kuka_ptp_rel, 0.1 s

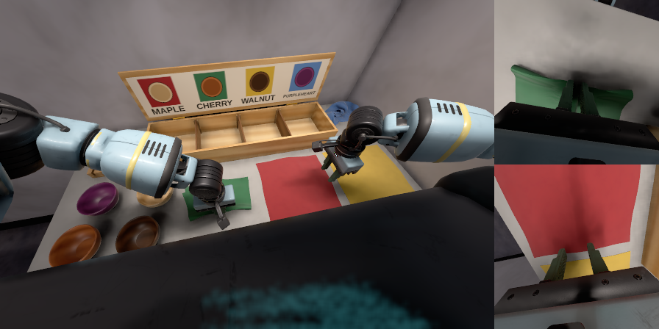R joints 103 71 -102 122 -101 76 -38, 379 -345 75, -1 -1 -100, 100 0 -1, 40. L joints 112 12 -123 113 79 -59 102, 346 39 14, 0 0 -100, 0 100 0, 14. Torso joints 465. Base. Head -12 55. Camera 146 -14 552, 56 -11 -82, -20 -98 0

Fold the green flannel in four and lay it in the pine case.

L: PTP_REL {A1 0.19, A2 -0.01, A3 0.22, A4 0.05, A5 0.30, A6 -0.17, A7 -0.09}
L: GRIP(13.8)
